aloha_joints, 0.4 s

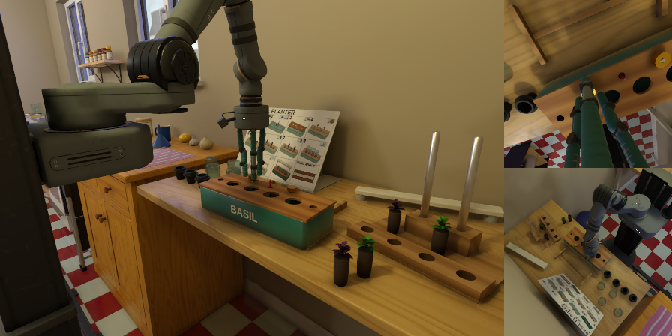R joints 41 -54 34 127 -5 21 -15, 470 -37 110, 0 0 -100, 38 -93 0, 34. Torso joints 881. Base. Camera -111 -639 370, 66 69 -28, 72 -70 -2
[0.716, -0.938, 0.600, 2.224, -0.083, 0.361, -0.263, 0.26, 0.881, 0.000, 0.000, 0.000]

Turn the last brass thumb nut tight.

[0.751, -0.989, 0.607, 2.203, -0.107, 0.378, -1.111, 0.26, 0.881, 0.000, 0.000, 0.000]
